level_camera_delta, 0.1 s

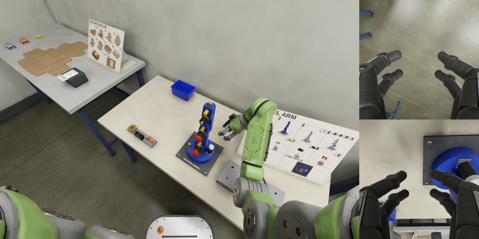R 236 659 439, -30 93 22, -58 0 -81, 38, tips 18 -27 147, 18 27 146, -18 27 147, -18 -27 147. L -605 590 79, 0 100 0, 1 0 -100, 58, tips 18 37 146, 18 -37 147, -18 -37 147, -18 37 147. Base. Head 0 52. Camera 796, 0 79 62, 100 0 0

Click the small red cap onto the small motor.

R498504505499500500500t500499500i500500500m500500501r500501500 L498503506499500500501t500500500i500500500m500500500r500500500 B541516499
